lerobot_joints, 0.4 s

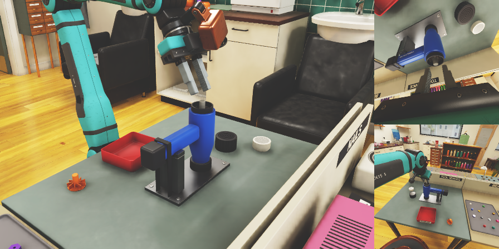R joints 16 -26 118 0 56 0, 490 -121 214, 52 -15 -84, 28 96 0, 29. Camera 870 -783 477, -48 77 -42, 85 53 1
{"j1.pos": 15.8, "j2.pos": -26.5, "j3.pos": 118.1, "j4.pos": -0.1, "j5.pos": 55.6, "j6.pos": 0.3, "grip.pos": 26}

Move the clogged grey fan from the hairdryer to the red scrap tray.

{"j1.pos": 15.9, "j2.pos": -25.6, "j3.pos": 119.8, "j4.pos": 0.0, "j5.pos": 52.9, "j6.pos": 0.2, "grip.pos": 26}
